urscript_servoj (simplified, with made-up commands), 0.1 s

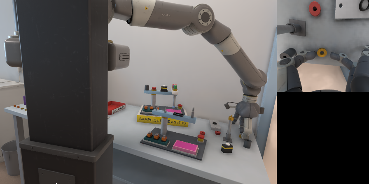R joints 60 84 -4 48 -8 56 -71, 401 -626 14, 2 0 -100, 99 -15 2, 42, tips 0 -33 158, 30 125 157, 0 32 160, -30 125 157. Torso joints 914. Base. Camera -499 -290 385, 95 22 -21, 23 -97 4
servoj([1.0516, 1.4602, -0.0642, 0.8396, -0.1453, 0.9703, -1.2409])
rq_move(185)
set_thumb([0.000, -0.033, 0.158])
set_index([0.030, 0.125, 0.157])
set_middle([0.000, 0.032, 0.160])
set_ring([-0.030, 0.125, 0.157])
set_torso([0.914])
set_base([0.000, 0.000, 0.0000])

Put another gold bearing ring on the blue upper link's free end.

servoj([1.0527, 1.4792, -0.0629, 0.8241, -0.1430, 0.9610, -1.2380])
rq_move(198)
set_thumb([0.000, -0.029, 0.158])
set_index([0.030, 0.125, 0.156])
set_middle([0.000, 0.027, 0.160])
set_ring([-0.030, 0.124, 0.157])
set_base([0.000, 0.000, 0.0003])
